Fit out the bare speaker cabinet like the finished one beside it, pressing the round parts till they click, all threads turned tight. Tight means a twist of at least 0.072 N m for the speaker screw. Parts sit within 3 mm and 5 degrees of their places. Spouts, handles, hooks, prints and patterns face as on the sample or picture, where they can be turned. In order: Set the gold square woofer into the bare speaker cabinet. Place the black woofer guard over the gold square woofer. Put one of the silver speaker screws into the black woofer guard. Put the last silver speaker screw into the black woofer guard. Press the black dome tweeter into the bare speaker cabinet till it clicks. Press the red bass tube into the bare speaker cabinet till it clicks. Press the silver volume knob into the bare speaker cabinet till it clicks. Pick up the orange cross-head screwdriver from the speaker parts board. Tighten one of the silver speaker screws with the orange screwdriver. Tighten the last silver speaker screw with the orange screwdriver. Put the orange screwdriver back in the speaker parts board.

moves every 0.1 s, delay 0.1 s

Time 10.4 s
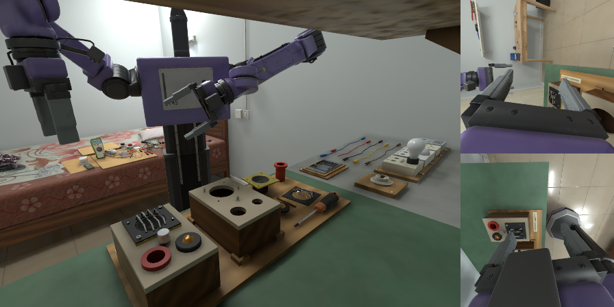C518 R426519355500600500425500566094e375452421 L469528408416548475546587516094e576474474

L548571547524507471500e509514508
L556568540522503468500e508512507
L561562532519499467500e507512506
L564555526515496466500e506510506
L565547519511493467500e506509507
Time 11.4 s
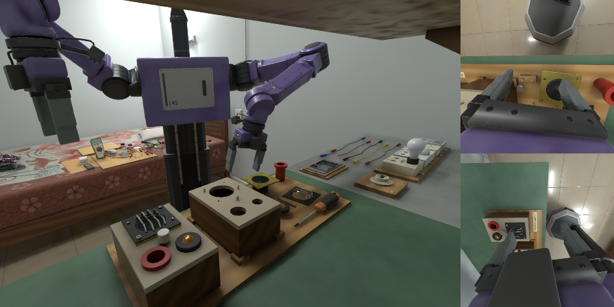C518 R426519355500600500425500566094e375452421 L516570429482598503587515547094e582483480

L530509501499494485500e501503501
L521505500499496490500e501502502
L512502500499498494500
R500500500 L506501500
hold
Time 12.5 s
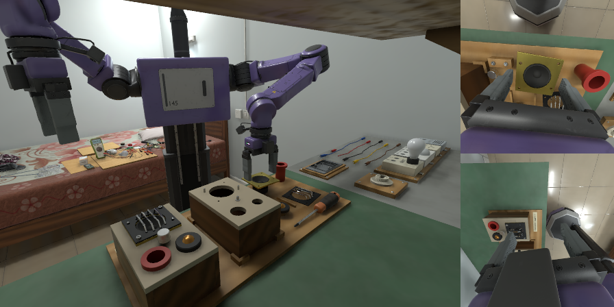C518 R426519355500600500425500566094e375453421 L527575428500600500585500553094e583485480

L500508500
hold
L500501501500500499500
hold
hold
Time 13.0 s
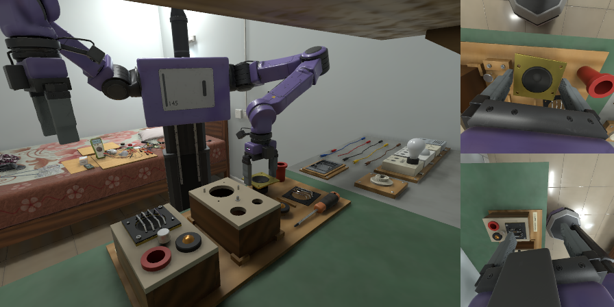C518 R426519355500600500425500566094e375453421 L527579428500600500585500553094e582486479

hold
L500499500500500500460
L500499500500500500460
L500499500500500500490
L500499500500500500490
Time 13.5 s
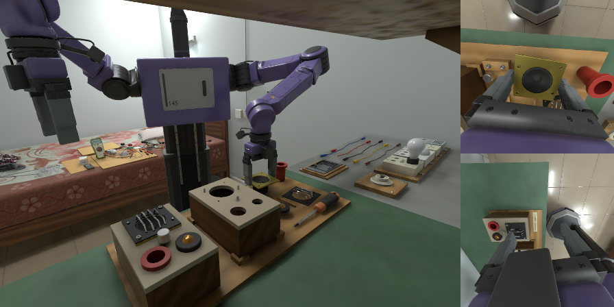C518 R426519355500600500425500566094e375453421 L527579428501600500585499553090e582486479

L500499500500500500490
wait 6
L499489499
L498479498500499500500e501494504
L494465491500498500500
L488456483500497500500
L481454472500497500500
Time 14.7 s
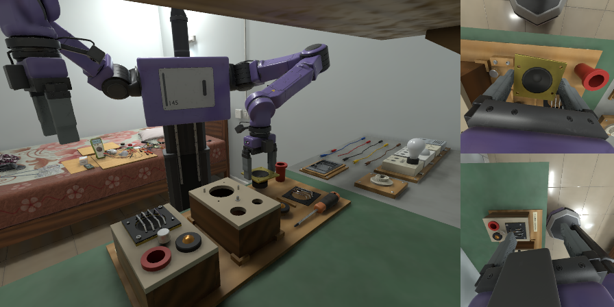C518 R426519355500600500425500566094e375452421 L525569426501600500584499555090e581482479

L475456465500497500500
L471461459500497500500e473481467
L469465456500497500500e470485465
L468469454500497500500e466489463
L467472453499497500500e463490464
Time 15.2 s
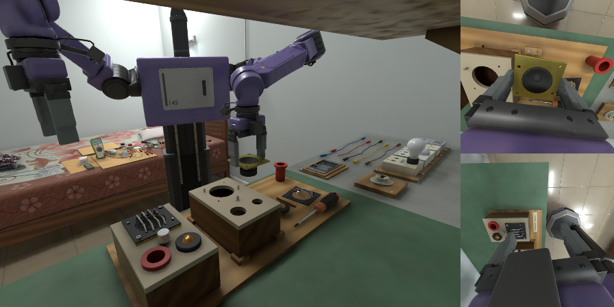C518 R426519355500600500425500566094e375452421 L513553410501600501581499559090e569473466

L466476451499496500500e460493464
L465480451499496500500e458497465
L468491455e459504467
L473503461499498500500
L483515475
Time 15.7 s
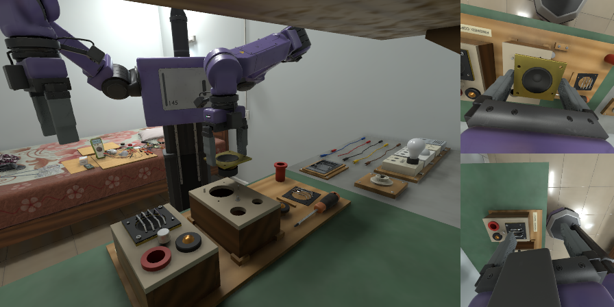C518 R426519355500600500425500566094e375452421 L499547392501600501578498562090e555472454

L492520487499499500500
L499516497
hold
L501502501
hold
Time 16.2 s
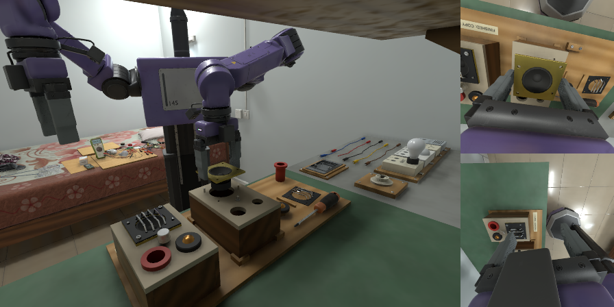C518 R426519355500600500425500566094e375452421 L496553387501600500578499563090e548476449

hold
hold
hold
L501499501
hold
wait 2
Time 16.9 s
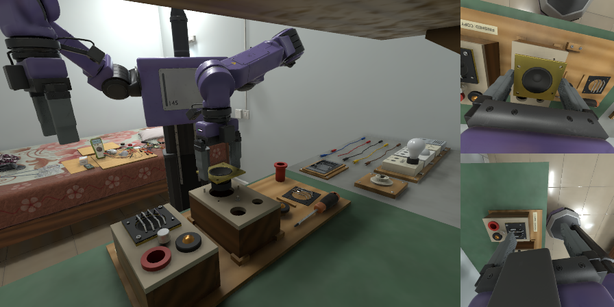C518 R426519355500600500425500566094e375452421 L496553387501600500578499563090e548476449

L500502500
L500504500
L500506499
L499506499
L499508500
L500510501e501508498
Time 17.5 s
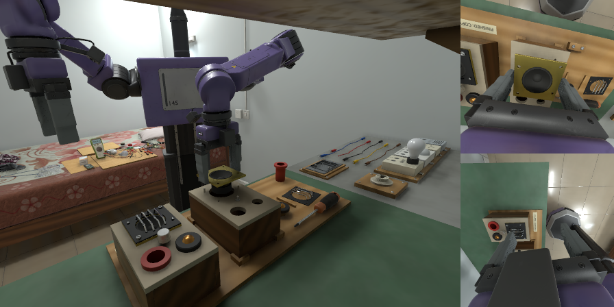C518 R426519355500600500425500566094e375452421 L496556387501600500578499563090e548477448

L500514501e502511498
L500518501
L500518500
L500516500
L500512500
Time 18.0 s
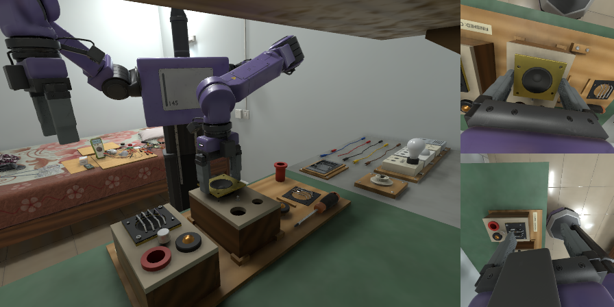C518 R426519355500600500425500566094e375452421 L496562387501600500578499563090e548481447

L500510501
L500506501
hold
hold
hold
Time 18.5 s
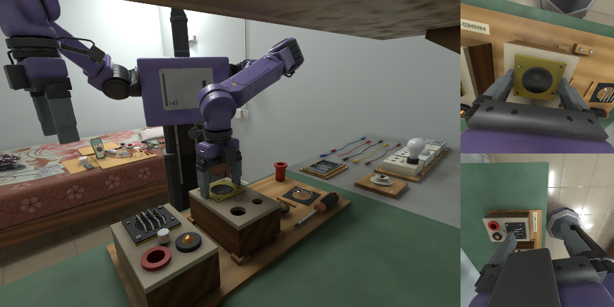C518 R426519355500600500425500566094e375452421 L496566387500600500578500563090e548483447

L500502500500500499510
hold
hold
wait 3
L500493500
L500483501
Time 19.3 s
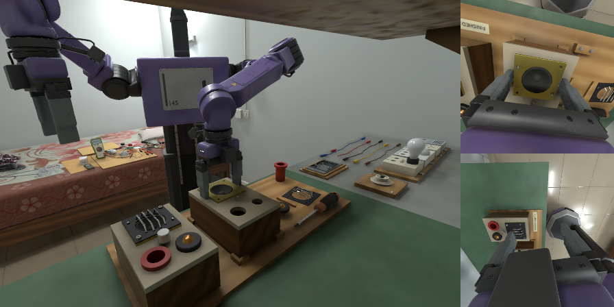C518 R426519355500600500425500566094e375453421 L496566387501600499578500563094e548482447

L504473502e505486506
L511470507e512486510
L527479515500498500500e525488518
L543492523e536492526
L554505528501497500500e543497533
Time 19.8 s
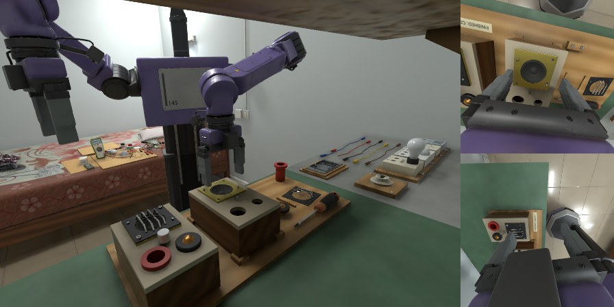C518 R426519355501600500425500566094e375452421 L501556390501600499577499564094e555477452

L557512531501497501500e543502535
L556517531501496501500e541506537
L556519531500496500500e538509538
L555522531500497500500e535511539
L555523531500497500472e532513540
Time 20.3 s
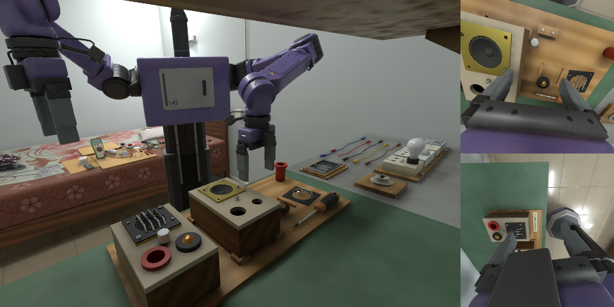C518 R426519355500600500425500566094e375452421 L523561400500600500574500567094e570478464

L555525530501497500500e528515539
L554526529501496500500e524516538
L552528529501496500500e521516538
L549529527500497500500e517516534
L539527522500497500500e513516528
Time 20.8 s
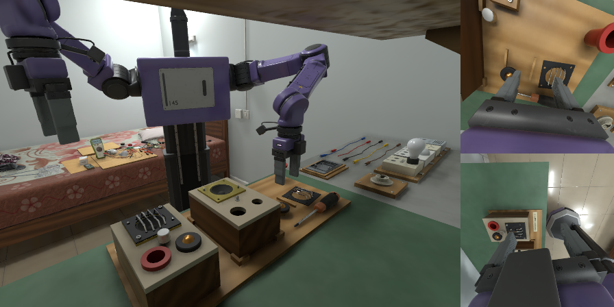C518 R426519355500600500425500566094e375452421 L547571412500600500571500571066e583484481

L528523516e508513518
L515515509e504506510
Le501502503
hold
hold
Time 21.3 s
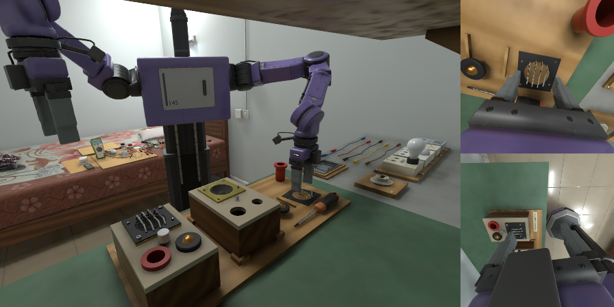C518 R426519355500600500425500566094e375452421 L558580418500600500569500572066e587489488

hold
hold
L500507499
L500514499
L500518499
L500516499
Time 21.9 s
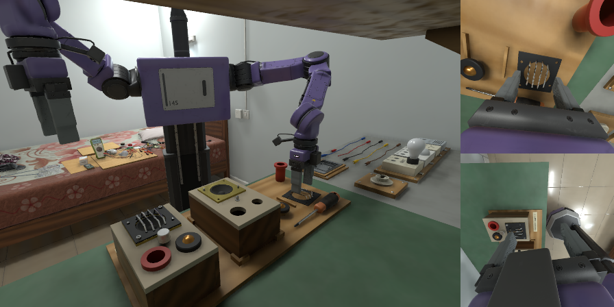C518 R426519355500600500425500566094e375452421 L558583418500600500569500572066e586490487

L500510500
hold
hold
hold
L500500500500500500460
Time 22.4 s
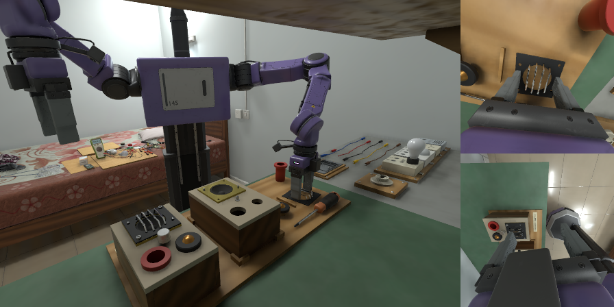C518 R426519355500600500425500566094e375452421 L558586418500600500569500572066e586491486

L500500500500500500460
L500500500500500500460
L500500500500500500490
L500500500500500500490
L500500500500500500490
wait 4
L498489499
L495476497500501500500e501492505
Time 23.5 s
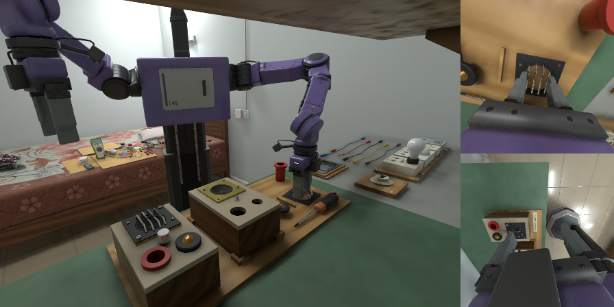C518 R426519355500600500425500566094e375452421 L558586418500600500569500572040e586491486

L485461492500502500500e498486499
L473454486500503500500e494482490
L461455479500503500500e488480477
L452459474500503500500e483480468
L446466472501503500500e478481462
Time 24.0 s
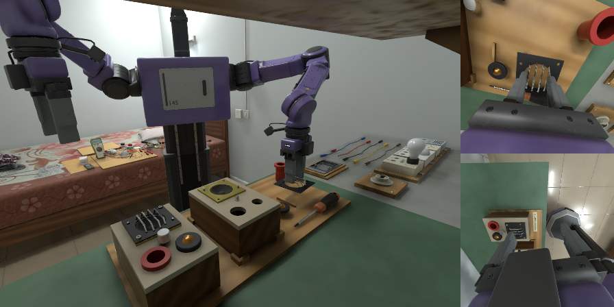C518 R426519355500600500425500566094e375452421 L549570413500600500571500570034e584485484

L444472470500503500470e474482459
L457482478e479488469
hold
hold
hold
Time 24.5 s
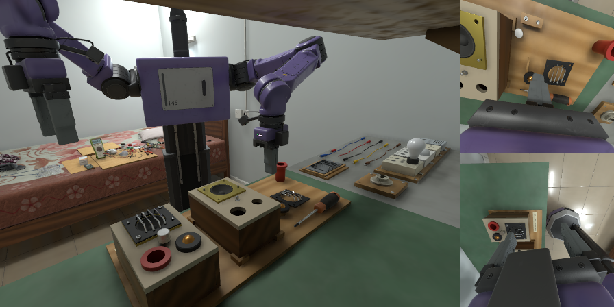C518 R426520355500600500425500566094e375452421 L531561404500600500573500568000e575479470

L502501501500500500540
L507505504500500501540
L513510507499500502540
L524518513498499503540
L533525517497499504540
